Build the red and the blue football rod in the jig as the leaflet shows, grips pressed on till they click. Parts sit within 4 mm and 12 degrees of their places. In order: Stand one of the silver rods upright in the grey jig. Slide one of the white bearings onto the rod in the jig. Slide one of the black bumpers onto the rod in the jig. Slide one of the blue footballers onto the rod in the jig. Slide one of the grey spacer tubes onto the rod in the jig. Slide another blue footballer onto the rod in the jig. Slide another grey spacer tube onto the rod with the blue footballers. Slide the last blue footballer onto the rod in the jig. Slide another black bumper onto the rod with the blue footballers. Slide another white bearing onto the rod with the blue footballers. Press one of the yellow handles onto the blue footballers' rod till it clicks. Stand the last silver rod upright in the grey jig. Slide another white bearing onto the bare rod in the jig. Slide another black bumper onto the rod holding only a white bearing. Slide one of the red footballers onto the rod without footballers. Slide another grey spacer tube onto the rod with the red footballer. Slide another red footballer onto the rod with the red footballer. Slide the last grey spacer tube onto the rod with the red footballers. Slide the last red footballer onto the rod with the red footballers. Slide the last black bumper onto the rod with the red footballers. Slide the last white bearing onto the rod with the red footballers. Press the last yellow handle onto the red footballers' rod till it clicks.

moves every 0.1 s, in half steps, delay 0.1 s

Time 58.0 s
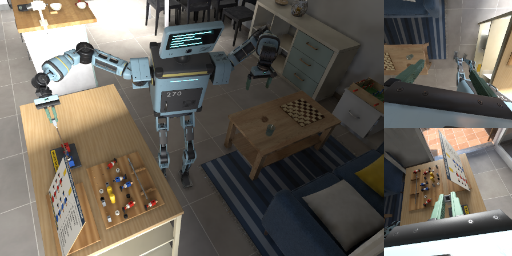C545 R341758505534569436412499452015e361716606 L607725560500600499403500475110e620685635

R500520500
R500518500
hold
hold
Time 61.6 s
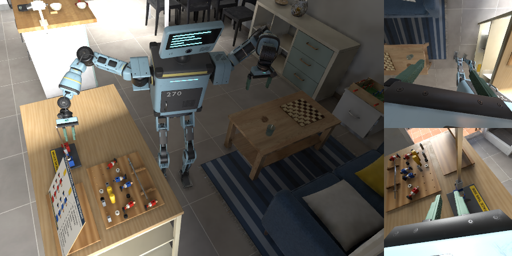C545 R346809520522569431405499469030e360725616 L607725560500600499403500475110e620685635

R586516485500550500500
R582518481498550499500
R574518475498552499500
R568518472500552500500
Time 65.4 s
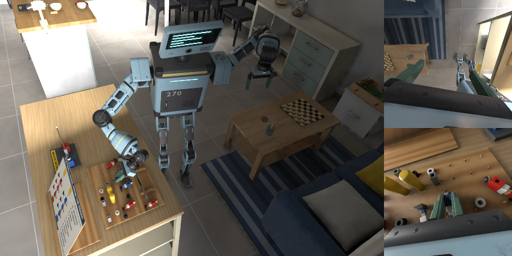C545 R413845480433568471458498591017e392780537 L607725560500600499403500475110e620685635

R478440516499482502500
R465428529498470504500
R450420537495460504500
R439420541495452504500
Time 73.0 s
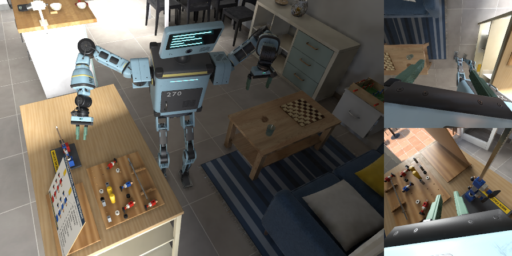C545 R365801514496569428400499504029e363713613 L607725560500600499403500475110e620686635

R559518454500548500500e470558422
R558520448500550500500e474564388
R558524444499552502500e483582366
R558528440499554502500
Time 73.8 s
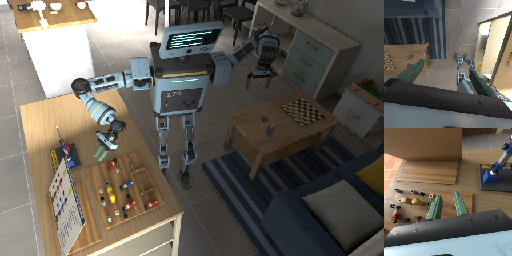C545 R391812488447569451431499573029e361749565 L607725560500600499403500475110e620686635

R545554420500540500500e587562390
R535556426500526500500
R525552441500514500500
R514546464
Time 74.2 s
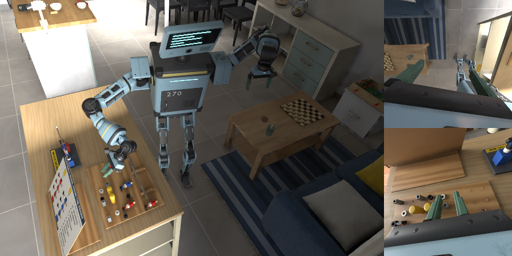C545 R401824471435568466452498588029e380763541 L607725560500600499403500475110e620685635

R503530481
R498514495
hold
hold
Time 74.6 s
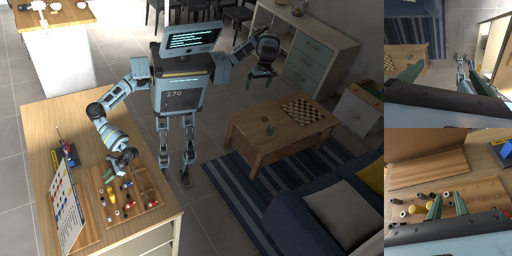C545 R402829468435568466453498588029e385768537 L607725560500600499403500475110e620685635

hold
hold
R500518500
R500538500
R500550500502498501500
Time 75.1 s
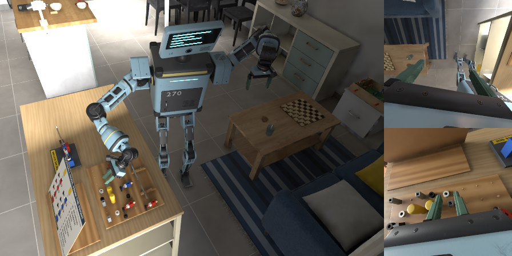C545 R402831468435568466452499588029e386768537 L607725560500600499403500475110e620685635

R500550500
R500542500
R502530501
R500514500
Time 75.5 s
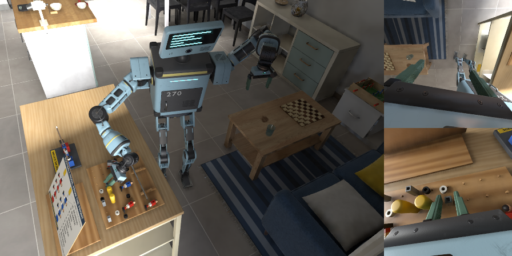C545 R402842468435568466452497588029e388773536 L607725560500600499403500475110e620685635

hold
hold
R500500500500500500471
hold
hold
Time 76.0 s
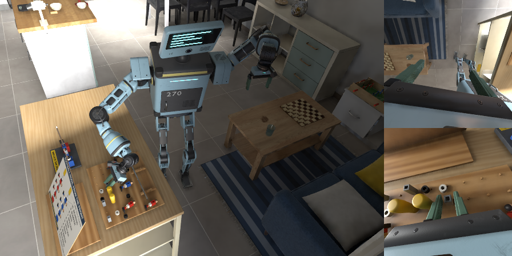C545 R402843468435568466452498588020e389773536 L607725560500600499403500475110e620685635

hold
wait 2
R501480503499496502500
R500458509497490501500
R497438532497478501500
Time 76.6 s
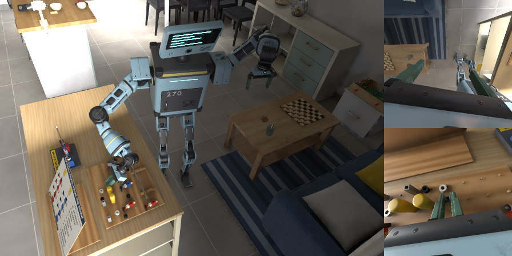C545 R402841468435568465451498587015e388773537 L607725560500600499403500475110e620685635

R494426555498464504500
R487422570495450506500
R480422575493440505500
R472426573493436505500
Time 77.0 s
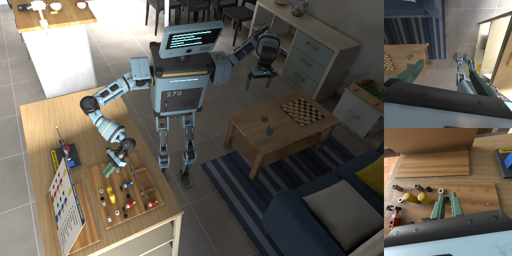C545 R401826478445565447430498571015e373762549 L607725560500600499403500475110e620685635

R469428565494436504500
R467430557496440503500
R465430552496444503500e476404654
R462432548497446501500
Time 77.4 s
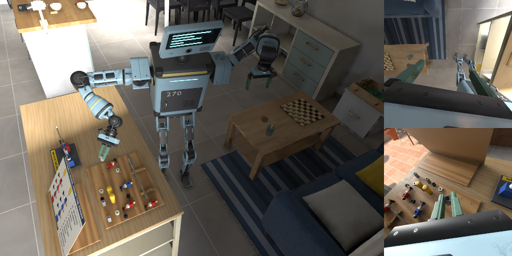C545 R395812492470562427407498536015e357740579 L607725560500600499403500475110e620685635

R458432544498450499500
R451430540501454498500
R442426535503456499500
R437420531504458500500
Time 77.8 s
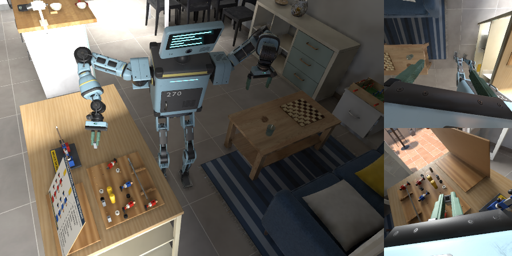C545 R385795503503561421400498495015e360719607 L607725560500600499403500475110e620686635

R431416525506464501500
R425414520508468502500
R418414512508472502500
R415416504508478502500
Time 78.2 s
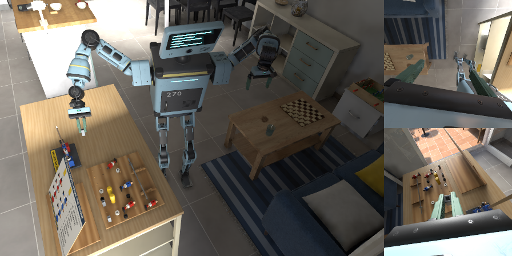C545 R370776510524565428406498467015e372695609 L607725560500600499403500475110e620686635

R413422494508482502500
R415428486505486503500
R428446479502490501500
R441468475
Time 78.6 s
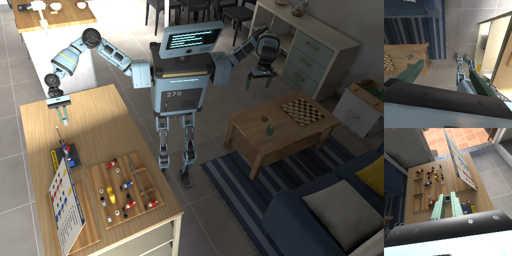C545 R351758509533569436412499453015e375691601 L607725560500600499403500475110e620686635

R461498480
R483520489
R495528497
R498524499
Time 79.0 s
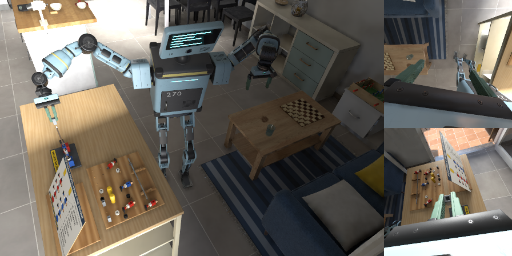C545 R342756505535569437413499451015e371695595 L607725560500600499403500475110e620686635

R500522500e498502495
R500520500
R500514500
hold
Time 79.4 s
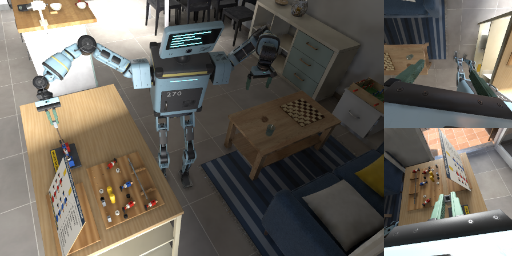C545 R342761505534569436412499452015e370697594 L607725560500600499403500475110e620685635

hold
hold
hold
R500518500
R500540500
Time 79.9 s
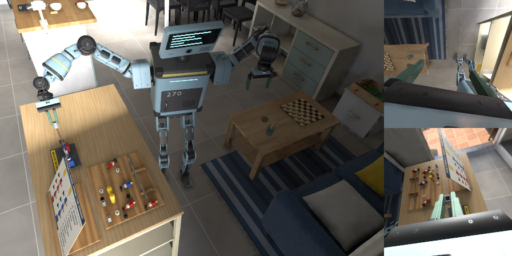C545 R342762505534569436412499452015e370697594 L607725560500600499403500475110e620685635

R500566500
R500584500
R500596500
R500598500
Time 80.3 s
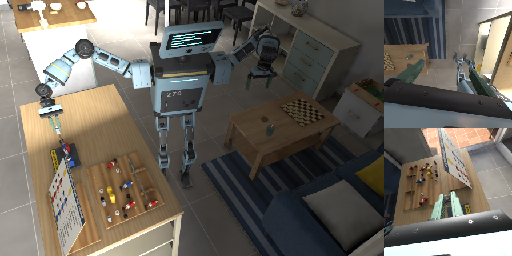C545 R342775505535569436413499452015e366704593 L607725560500600499403500475110e620685635

R500586500
R500568500
R500548500
R500532500
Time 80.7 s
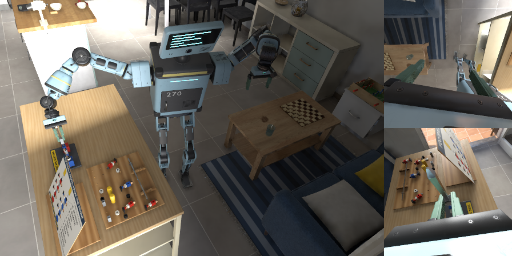C545 R342794505535569436413499451015e361714591 L607725560500600499403500475110e620685635

R499514502
R499504502500500500512
R500500500
hold
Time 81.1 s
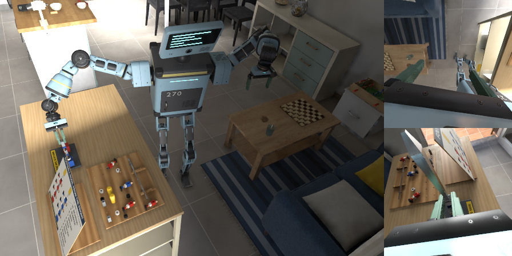C545 R342799505535569436413499452022e360717590 L607725560500600499403500475110e620685635

hold
hold
hold
R492488516
R484478532
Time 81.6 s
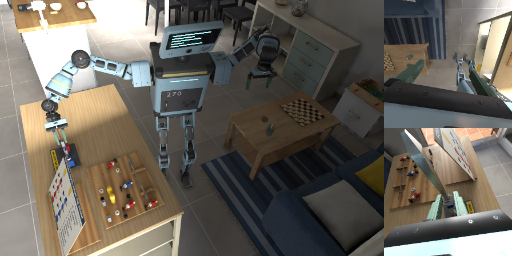C545 R342799505535569436413499451027e360717590 L607725560500600499403500475110e620685635

R482472545
R491472549e513468527
R525482544
R561498535500500500503
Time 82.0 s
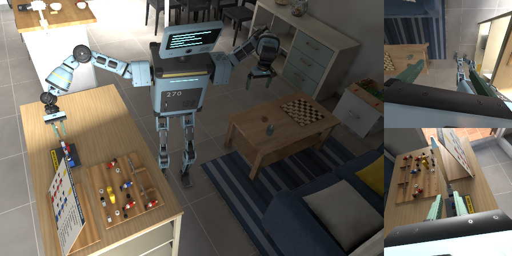C545 R339793515534569436412499452027e362712595 L607725560500600499403500475110e620686635

R591512519
R610522504502498501500
R619530491502488501500
R619534482504474502500
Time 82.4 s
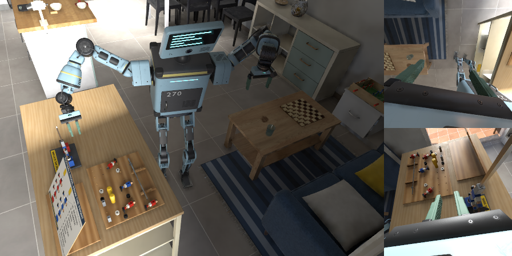C545 R361796518535569437413499451030e365706603 L607725560500600499403500475110e620686635

R618536475505458503500
R615538469507444504500e491516417
R607538467506436505500e493524402
R596534466505434507500
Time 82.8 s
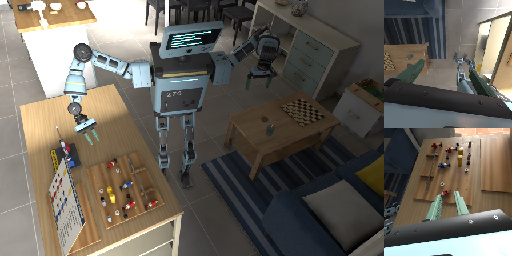C545 R386804512552573456436499423030e363708592 L607725560500600499403500475110e620685635

R585532465505436507500
R574528464504438506500e492572428
R558524469502448505500e487584455
R543518473499460506500e487588473
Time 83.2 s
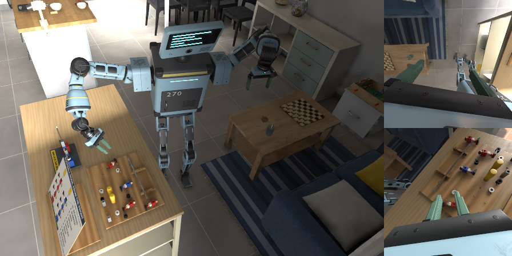C545 R403811505562577484475500403030e362719573 L607725560500600499403500475110e620685635

R537514476500466504500e485608486
R532514476500466504500
R529520474499468506500e510662485
R529520470497470505500e531638466
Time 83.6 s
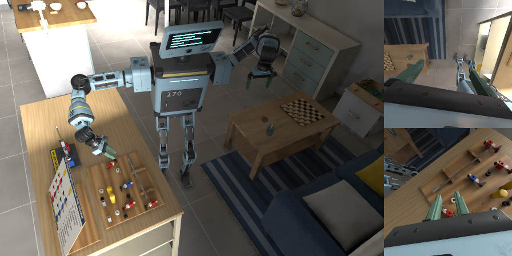C545 R412815499561579504507500400030e360745568 L607725560500600499403500475110e620685635

R536518469497468505500e545608451
R538520470499466506500
R545526456499458506500
R554536442496452507500
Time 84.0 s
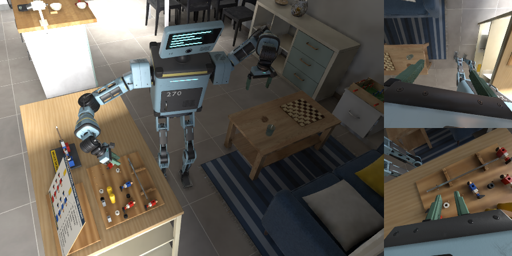C545 R420819492555582518532500405030e369771559 L607725560500600499403500475110e620685635

R558540435496454507500
R555542431497462505500
R542540445496476503500
R524534465
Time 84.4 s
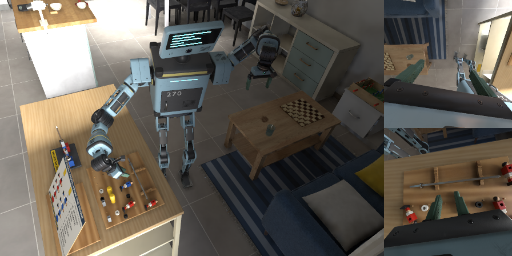C545 R432828478544584533559501420030e392780537 L607725560500600499403500475110e620685635

R508524484
R501510494499500502500
R499502497
hold
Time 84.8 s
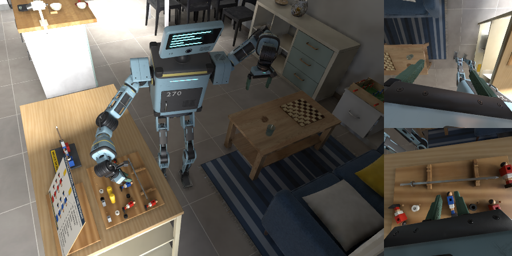C545 R434832474542584533561501421030e400780532 L607725560500600499403500475110e620685635

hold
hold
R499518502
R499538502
